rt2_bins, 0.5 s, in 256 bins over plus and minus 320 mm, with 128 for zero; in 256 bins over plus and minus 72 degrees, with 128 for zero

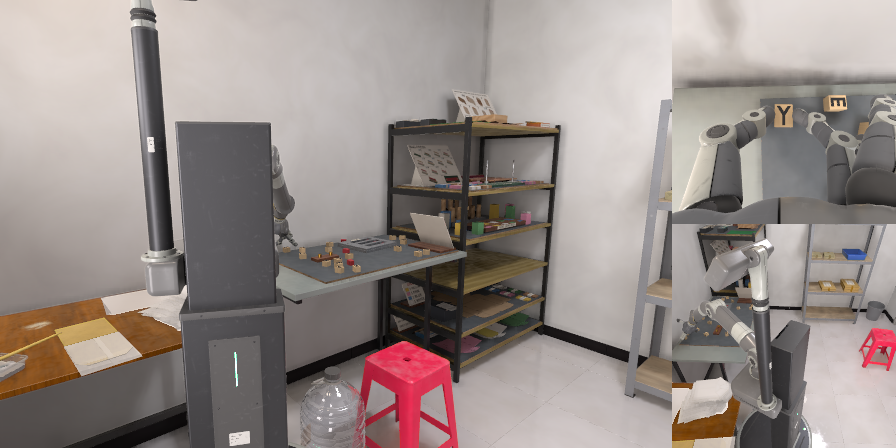R 916 -139 68, 59 17 -79, 34 -94 5, 22, tips 0 -24 176, 30 115 165, 0 21 178, -30 116 164. Base. Camera -1024 -47 491, 96 -21 -17, -21 -98 -1

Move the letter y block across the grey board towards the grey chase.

0 111 79 137 128 128 106 243 128 128 128 128 126 129 128 128 128 128 129 127 128 128 128
